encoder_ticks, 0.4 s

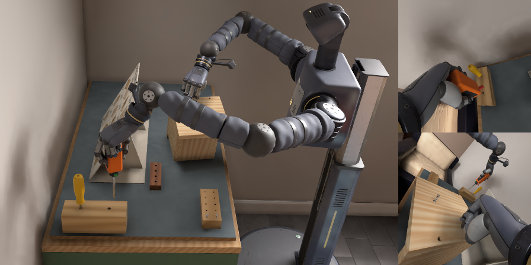R joints 104 45 -101 113 106 -30 -15, 491 -11 212, 18 29 -94, 21 92 32, 0, tips 21 44 80, 17 51 125, 7 43 74, -10 40 66, -22 39 59. L joints 104 47 -90 61 69 -76 43, 699 430 269, 1 -1 -100, -88 -47 -1, 36, tips 15 -20 124, 24 -71 125, 7 -71 125, -10 -42 56, -22 -41 51. Torso joints 691. Base. Camera 465 1508 1093, 0 -83 -55, -100 -5 8
3235,2562,903,3339,3251,1711,1875,0,21,44,80,17,51,125,7,43,74,-10,40,66,-22,39,59,3235,2580,1028,2743,2829,1185,2538,36,15,-20,124,24,-71,125,7,-71,125,-10,-42,56,-22,-41,51,691,0,0,2048

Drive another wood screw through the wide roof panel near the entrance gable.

3226,2560,896,3334,3248,1710,1869,0,21,45,80,16,52,125,7,43,74,-10,40,66,-22,39,59,3276,2670,1060,3002,2892,1146,2556,21,18,-54,113,22,-53,120,6,-55,119,-11,-42,56,-22,-42,51,691,0,0,2048
